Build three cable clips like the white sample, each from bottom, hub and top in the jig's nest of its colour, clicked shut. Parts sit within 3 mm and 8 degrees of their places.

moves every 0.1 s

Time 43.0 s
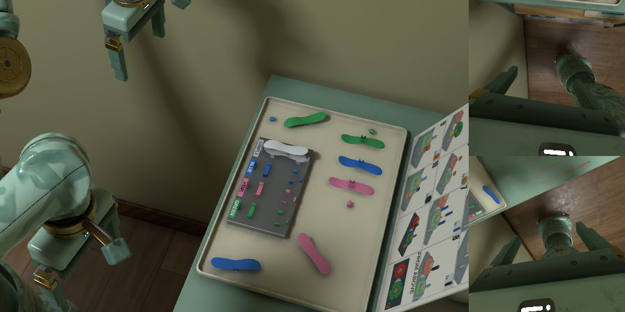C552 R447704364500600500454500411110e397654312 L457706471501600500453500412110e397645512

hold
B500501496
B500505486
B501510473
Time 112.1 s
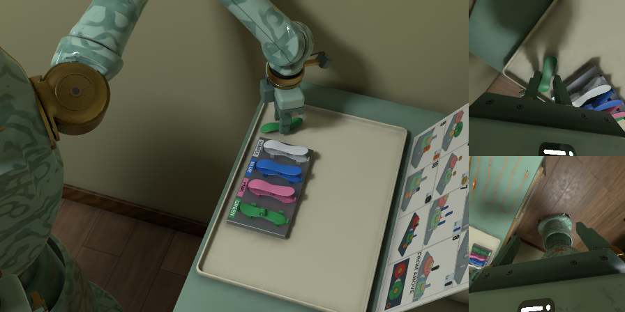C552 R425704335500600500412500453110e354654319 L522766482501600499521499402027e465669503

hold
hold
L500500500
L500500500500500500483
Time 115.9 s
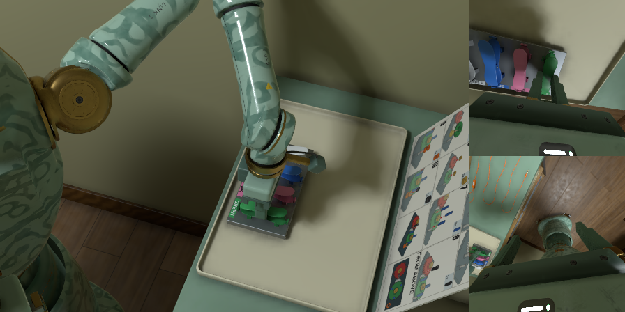C552 R425704335500600500412500453110e354654319 L511760426501600498468499405018e487670487

hold
hold
hold
L500502500
L499505500
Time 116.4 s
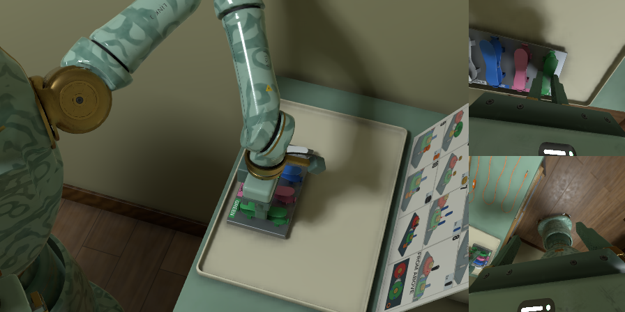C552 R424704335500600500412500453110e354654319 L511760426501600499468499405018e488670486

L499507500
L499510500
L500512501
L500513501
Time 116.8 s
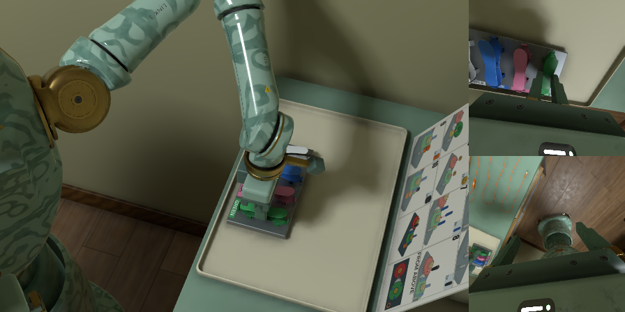C552 R424704335500600500412500453110e354654319 L511761426501600499468499405018e489670486

hold
hold
hold
L499506501e501506501
L499500501
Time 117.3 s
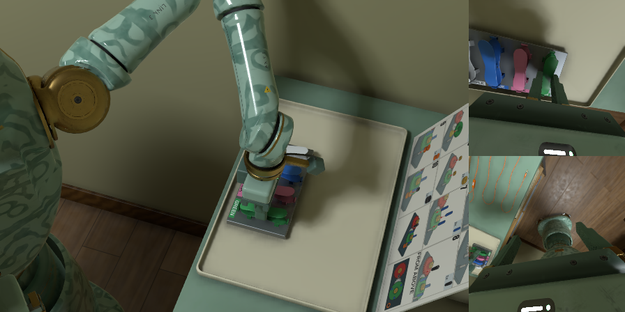C552 R424704335500600500412500453110e354654319 L511761426501600499468499405018e488671486

L499497500
L499495500
L499495500
hold
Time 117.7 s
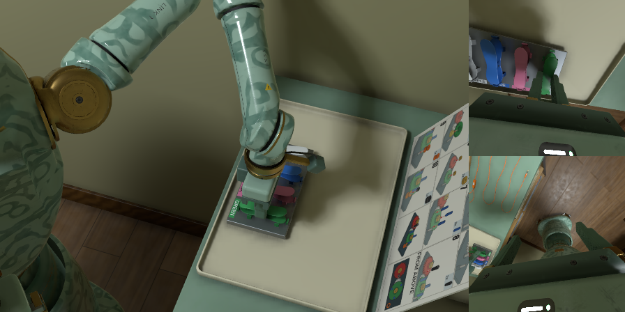C552 R424704335500600500412500453110e354654319 L510760426501600499468499405018e488670487

hold
hold
L500501501
L500503501
L500503500
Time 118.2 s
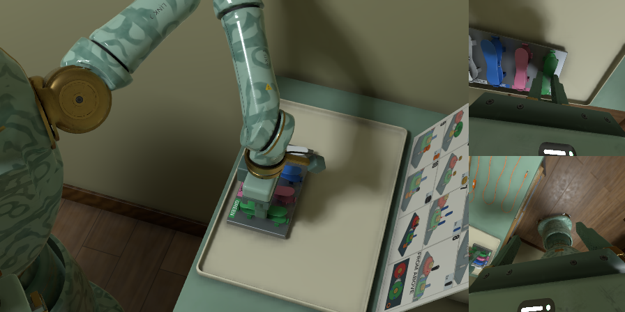C552 R424704335500600500412500453110e354654319 L511760426501600499468499405018e488670486

L500502500
hold
hold
hold
L499500500500500500510
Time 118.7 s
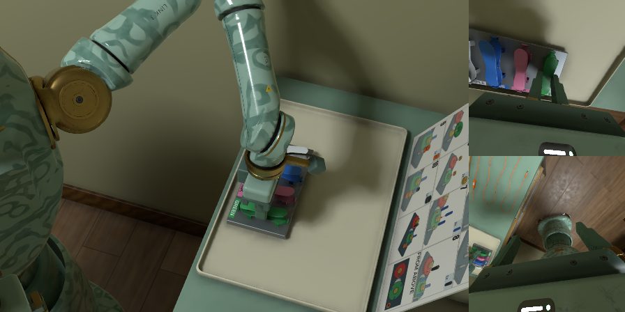C552 R424704335500600500412500453110e354654319 L511761426501600499468499405018e488671486

hold
hold
hold
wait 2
L500491500
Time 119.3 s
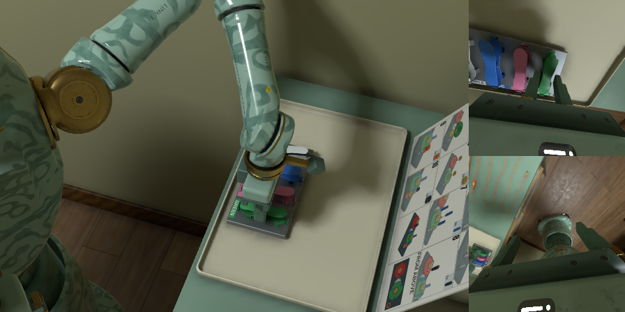C552 R424704335500600500412500453110e354654319 L510761426501600499468499405028e488671486

L499480501500500500523
L495468502
L491460503e480483508
L490463504e480484508
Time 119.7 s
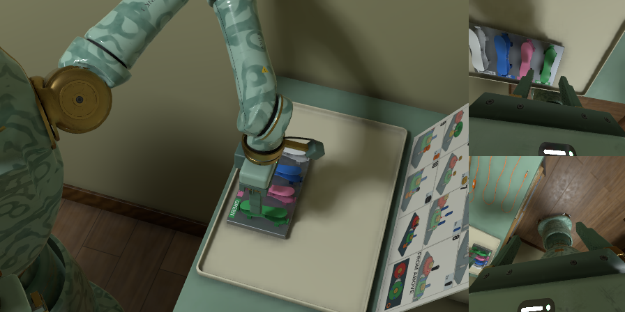C552 R424704335500600500412500453110e354654319 L509749426501600499468499405051e482665489

L491472504e483487506
L494482503e489491503
L496490501501500500500e495496501
L498495500
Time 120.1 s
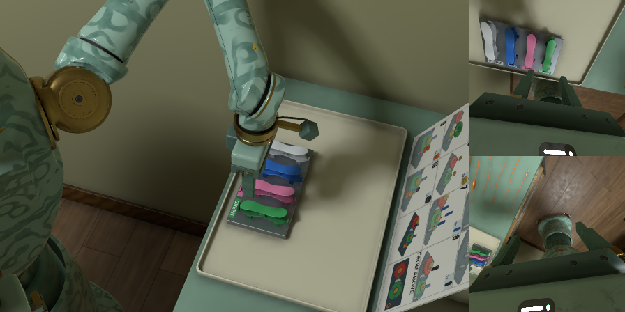C552 R424704335500600500412500453110e354654319 L506740427501600499468499405051e477661491

L499498500500500500500
hold
hold
hold
